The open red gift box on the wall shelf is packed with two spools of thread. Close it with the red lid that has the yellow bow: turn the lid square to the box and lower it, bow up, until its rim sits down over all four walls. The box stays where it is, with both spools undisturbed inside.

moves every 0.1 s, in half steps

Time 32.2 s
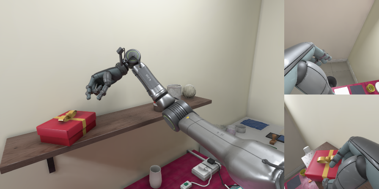C514 R448543410478569431406503533018t518531648i518581650m508552588r488548578l474547570e536565406 L444532171464576554576490564114t518513647i525376648m505376649r485375645l467377622e511528087

hold
hold
R504498498
hold
hold
hold
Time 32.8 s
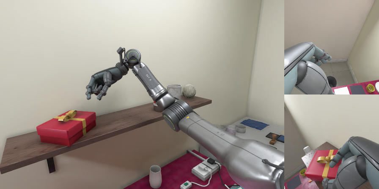C514 R448543410478569431406503533018t518531648i518581650m508552588r488548578l474547570e536565406 L444532171464576554576490564114t518513647i525376648m505376649r485375645l467377622e511528087

hold
hold
hold
hold
hold
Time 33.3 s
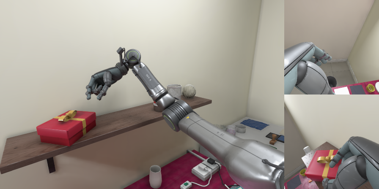C514 R448543410478569431406503533018t518531648i518581650m508552588r488548578l474547570e536565406 L444532171464576554576490564114t518513647i525376648m505376649r485375645l467377622e511528087

done
